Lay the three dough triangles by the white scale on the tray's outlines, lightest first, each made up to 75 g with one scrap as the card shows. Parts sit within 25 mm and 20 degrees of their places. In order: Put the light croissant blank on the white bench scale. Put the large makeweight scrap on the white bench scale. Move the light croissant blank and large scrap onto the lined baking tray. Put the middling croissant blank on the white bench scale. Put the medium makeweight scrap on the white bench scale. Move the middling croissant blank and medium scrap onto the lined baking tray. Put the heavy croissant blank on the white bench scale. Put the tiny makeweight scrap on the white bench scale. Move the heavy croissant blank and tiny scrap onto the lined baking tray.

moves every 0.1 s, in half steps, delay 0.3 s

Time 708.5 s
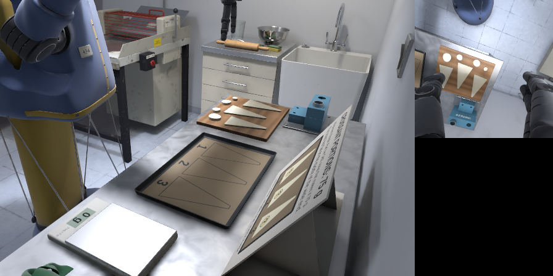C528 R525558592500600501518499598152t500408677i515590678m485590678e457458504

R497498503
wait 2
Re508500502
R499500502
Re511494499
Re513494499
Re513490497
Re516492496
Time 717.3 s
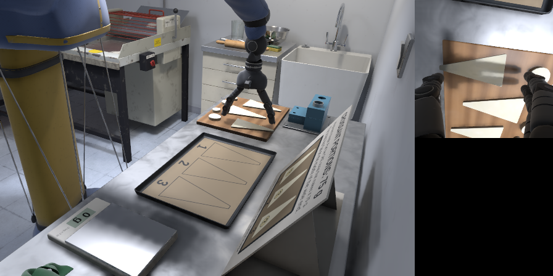C528 R547624528500600500408500539152t500406676i515592678m485592678e487476461

R525502476
R514500485
hold
hold
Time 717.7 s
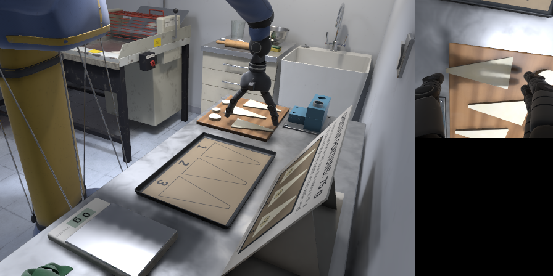C528 R551624524500600500408500539152t500406676i515592678m485592678e487476461

hold
R497508503498498499500
R498520501
R498524501
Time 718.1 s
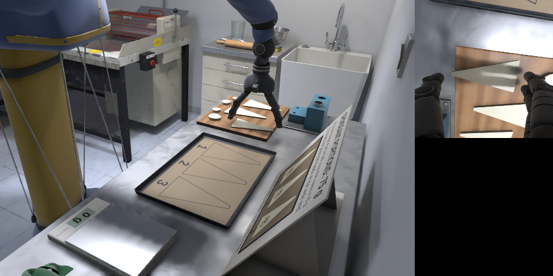C528 R553625522500600500408500539152t500406676i515592678m485592678e487477460

R499520502
R504510501
R509502498
R506500500502500501500
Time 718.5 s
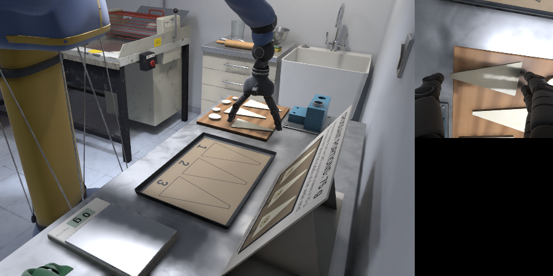C528 R553627522500600500408500538152t500406676i515592678m485592678e488479461

R497504503501500502500
hold
hold
R499498502500500500500
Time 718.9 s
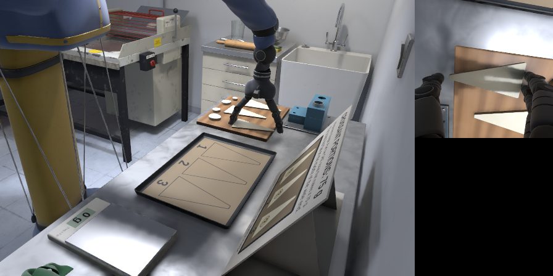C528 R554630521500600500408500538152t500406676i515592677m485592677e488481462

Rt500507501i500495501m500495501
hold
Rt500506500
Ri500494500m500494500
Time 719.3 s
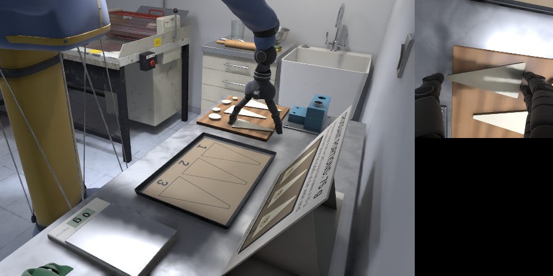C528 R554630522498600501408498538152t500406676i515592677m485592677e488482462

Rt500499500i500499500m500499500
Rt500504502i500497502m500497502
Rt500509504i500495503m500495503
Rt500511504i500492503m500492503
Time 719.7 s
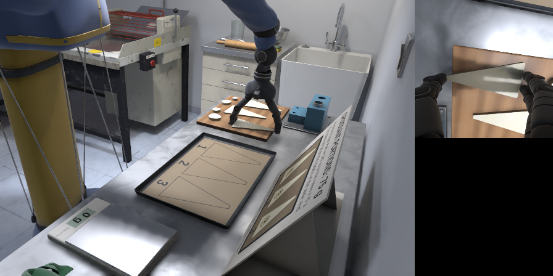C528 R554630522498600501408498538152t500413676i515588678m485588678e488482462

R497502503499500496500
R497504503496500493500i500491502m500492502
R497506503496500491500i500492503
Ri500491503m500491503
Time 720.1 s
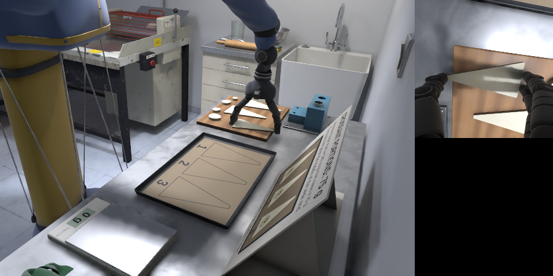C528 R554630522498600501408498538151t500414678i515588678m485587678e488482462

Rt500506501i500490503m500490503
Ri500491503
R498508501i500490503m500490503
R498506501497502495500i500489503m500490503
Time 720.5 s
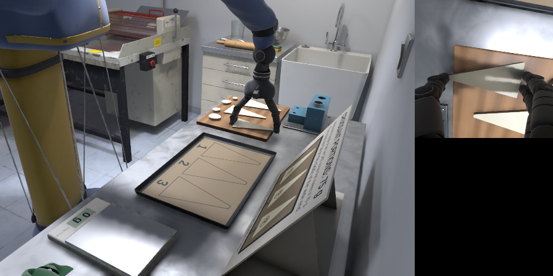C528 R554630522500600500407500538147t500418679i515587678m485587678e488481462

Rm500489503
R498504501497500495500
R499502502t500505501
R500502500497500495500
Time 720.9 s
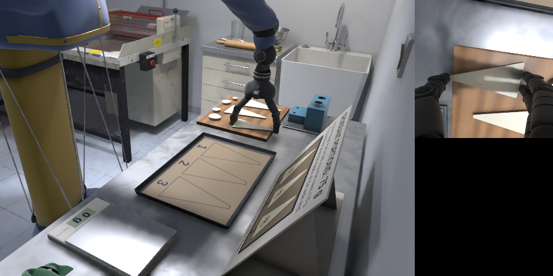C528 R554630522499600501408499538145t500419679i515587678m485586678e488482462

R500500500499500496500
R500500500499500498500i500490503m500490503
hold
R499498502499500498500t500505501i500491502
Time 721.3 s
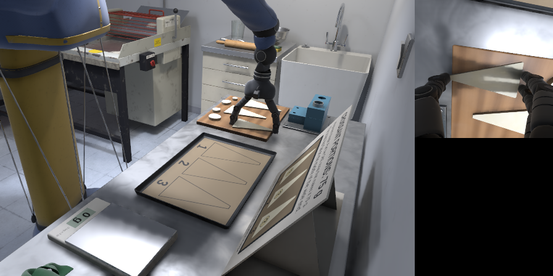C528 R554630522498600501407498538143t500420679i515585679m485585678e488482462

R499494502
R498486501m500492502
R498476501t500507501i500494501m500494501e499484502
R498468501500500500500
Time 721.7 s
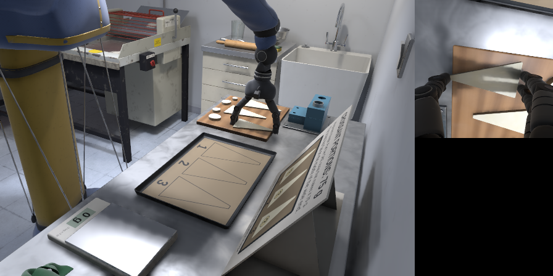C528 R554630522497600501408497538141t500420679i515583679m485583679e488482462

R497472503t500508501
R499482504i500494501m500495501
hold
Rt500507501i500494501m500494501
